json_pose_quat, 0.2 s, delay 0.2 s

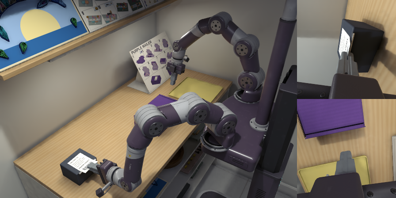R 485 -174 151, 7 17 -98, 100 -2 7, 0. L 473 514 85, 97 0 -25, -25 0 -97, 0. Base. Camera -198 1006 962, 49 -67 -56, -82 -57 -3
{"right": {"position": [0.485, -0.174, 0.151], "rotation": [0.035, -0.707, -0.701, -0.088], "gripper": 0.000}, "left": {"position": [0.473, 0.514, 0.085], "rotation": [0.434, -0.560, 0.557, -0.433], "gripper": 0.000}, "base": [0.000, 0.000, 0.000]}

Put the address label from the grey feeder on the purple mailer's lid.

{"right": {"position": [0.484, -0.174, 0.152], "rotation": [0.036, -0.707, -0.701, -0.089]}, "left": {"position": [0.471, 0.514, 0.123], "rotation": [0.432, -0.562, 0.559, -0.431]}}
